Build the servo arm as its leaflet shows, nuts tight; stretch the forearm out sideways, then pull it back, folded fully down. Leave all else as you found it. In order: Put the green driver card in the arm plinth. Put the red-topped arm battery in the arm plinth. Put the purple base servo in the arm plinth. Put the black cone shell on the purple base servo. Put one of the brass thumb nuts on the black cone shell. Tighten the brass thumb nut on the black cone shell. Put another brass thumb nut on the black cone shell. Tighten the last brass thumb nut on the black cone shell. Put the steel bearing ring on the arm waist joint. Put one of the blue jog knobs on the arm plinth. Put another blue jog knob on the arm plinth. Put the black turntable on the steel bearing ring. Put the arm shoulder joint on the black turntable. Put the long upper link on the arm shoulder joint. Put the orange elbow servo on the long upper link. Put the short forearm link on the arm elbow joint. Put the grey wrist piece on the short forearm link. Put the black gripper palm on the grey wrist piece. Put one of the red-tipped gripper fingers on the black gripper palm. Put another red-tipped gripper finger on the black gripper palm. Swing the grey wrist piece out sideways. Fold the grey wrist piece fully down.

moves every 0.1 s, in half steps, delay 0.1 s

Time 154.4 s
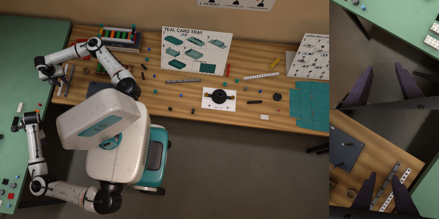C572 R331849406500600500403500476036e404774422 L318832318471594483450500586050e357777257

hold
hold
hold
R507510515500508500525
R516522536500518500500
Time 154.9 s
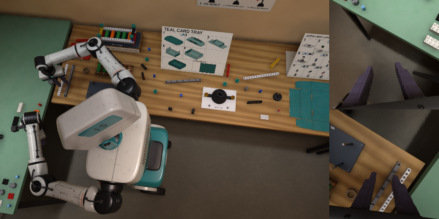C572 R331849407500600500403500477036e404774422 L318832318471594483450500586050e357777257

R529538563500530500500
R539552583500542500500
R544562596500548500500
R545564602500550500500
R545560599500550500500
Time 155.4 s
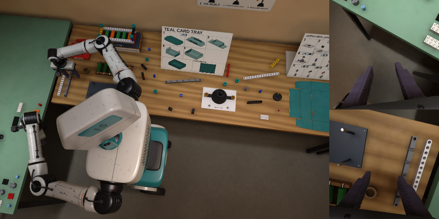C572 R341863428500600500401500513061e412777427 L318832318471594483450500586050e357777257

R542556589502546501500
R531542569502534501500
R520526544502522501500
R509512521
R503504507500502500500
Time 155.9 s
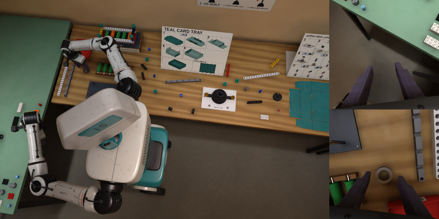C572 R350874447500600500411500545061e418781428 L318832318471594483450500586050e357777257

hold
hold
hold
hold
R500510500
R500522500
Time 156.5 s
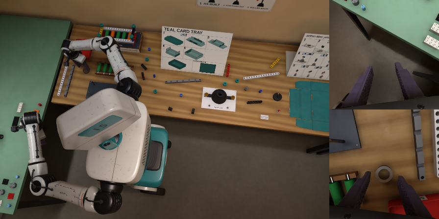C572 R349875447500600500411500545061e418782428 L318832318471594483450500586050e357777257

R500532500
R500534500503500500500
R500528500
R500516503500500500472
R499506502
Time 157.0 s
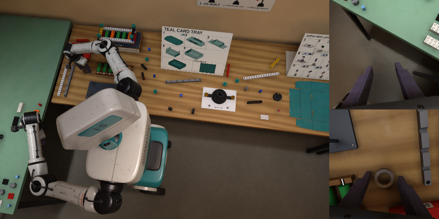C572 R350883447500600500411500545061e415785426 L318832318471594483450500586050e357777257

hold
hold
hold
hold
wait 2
R501486498
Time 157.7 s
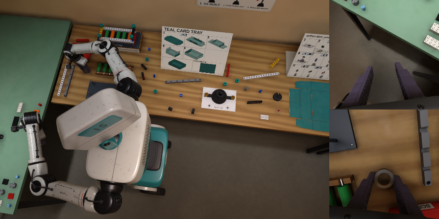C572 R349883447500600500411500545043e415786426 L318832318471594483450500586050e357777257

R501466491
R502440477
R505418462
R507406446
R508402434
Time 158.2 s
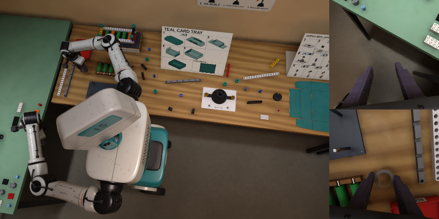C572 R350868440500600501411499545043e421779430 L318832318471594483450500586050e357777257

R509402430
R508410437
R507432453498500499500e508472506
R505458469e499484502
R502480484e500496500
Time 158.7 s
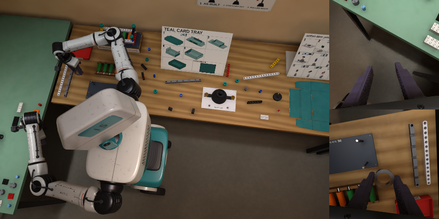C572 R352845425499600501411499545043e427770434 L318832318471594483450500586050e357777257

hold
R498500499
hold
hold
B496500495
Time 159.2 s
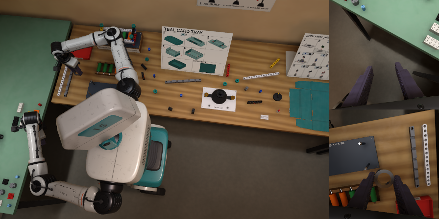C572 R352844424500600501411500545043e426770433 L318832318471594483450500586050e357777257

B491500486
B484500476
R503498502 L503498502 B478501467
B472501459
R503498500 L502498501 B466501451
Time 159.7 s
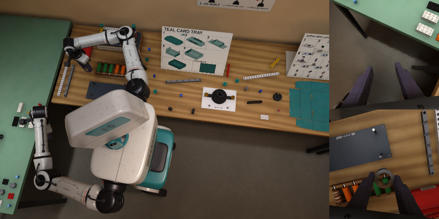C572 R375844432500600501416500554043e450770434 L330832330469594486459500591050e363777265

B462502443
B458503436
R503498500 B454503431
L502500501 B451503428
B450504425
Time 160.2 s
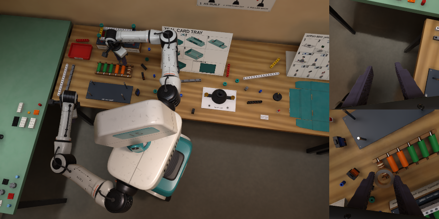C572 R435844440500600500432500573043e508770424 L366832353467594494483500598050e382777283

R500500500500502500500 B448504422
B448504421
B448504422
B449503424
B451503427
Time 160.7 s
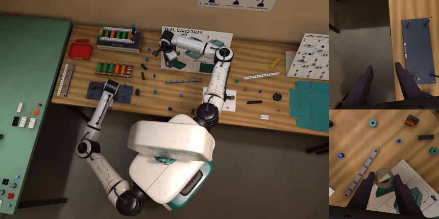C572 R500844433500600500455500589043e559770400 L409832368466594503510500599050e403777294

B454503431
B458503436
B462502442
R497500500 L497500500 B467502450
R497500500 B472501458
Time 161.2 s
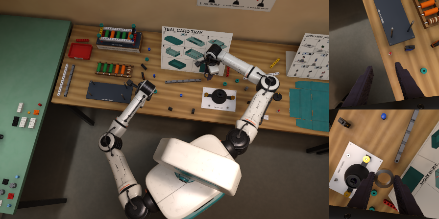C572 R555844411500600501478499598043e606770363 L451832370468594512535500594050e427777301

B477501466
L497502500 B483500475
R497500500 B490500485
R496500502498498499500 L496502499 B497500493
B503500493
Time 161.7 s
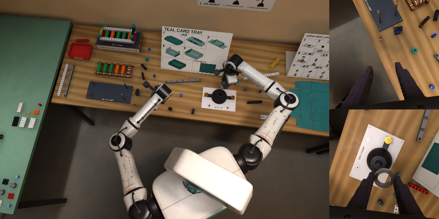C572 R575844398500600500488500599043e624770342 L468831368470594515544500590050e439777301

B509500484
B515499472
L503500502 B521499460
R503502500 B526499450
R503500500 L502500501 B531499442
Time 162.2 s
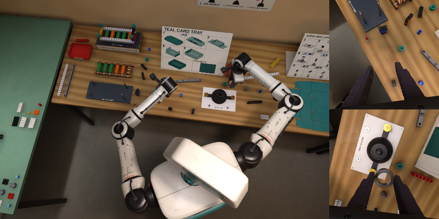C572 R587844399501600500498500600043e629770340 L477832380472594518553500585050e441777314

B534498435
L502500501 B537497429
B539497426
B540497425
B540497425
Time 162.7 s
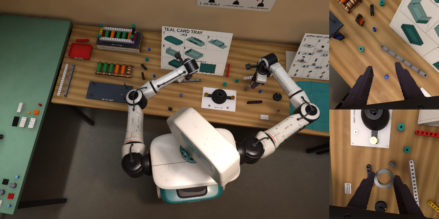C572 R623843396500600500527500596043e646770325 L512832410478594526575500566050e460777360

R501500498 B538497427
B536498431
L501500498 B533498437
B529499444
R499500502 B525499453
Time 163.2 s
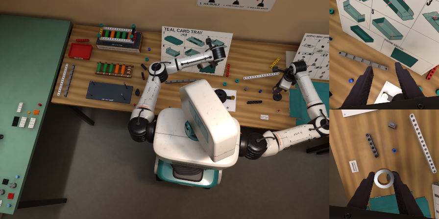C572 R652844385500600500551500586043e657770310 L549832427485594530590500544050e486777391

L498498499 B519499463
B513499475
R498498499 L497498500 B507500486
R497498500501500498500
L497500500
